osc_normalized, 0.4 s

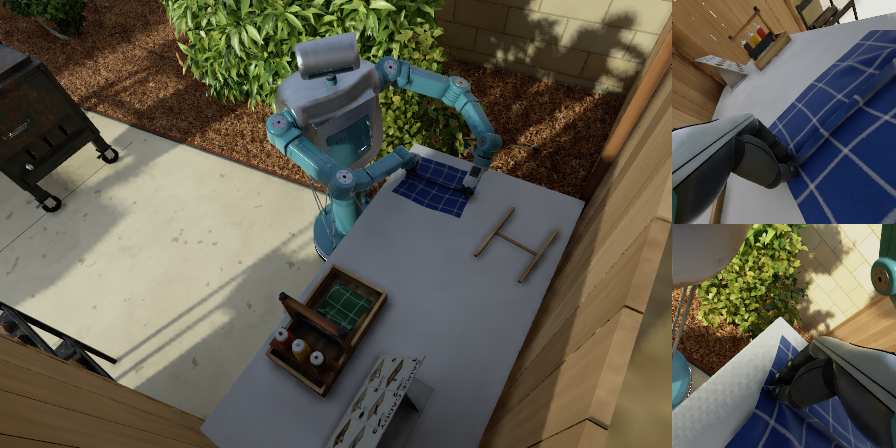R 289 190 15, 0 0 -100, -38 92 0, 0, tips 15 40 124, 24 49 125, 6 48 124. L 525 287 15, 0 0 -100, -39 92 0, 0, tips 16 -36 125, 21 -49 125, 6 -47 125. Base. Camera 1195 -572 1330, -55 22 -81, 55 82 -15

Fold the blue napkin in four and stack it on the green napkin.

[0.008, 0.006, 0.204, 0.000, 0.000, 0.000, 1.00, 0.000, 0.000, 0.000, 0.000, 0.000, 0.000, 0.000, 0.000, 0.000, -0.011, -0.006, 0.204, 0.000, 0.000, 0.000, 1.00, 0.000, 0.000, 0.000, 0.000, 0.000, 0.000, 0.000, 0.000, 0.000, 0.000, 0.000, 0.000]
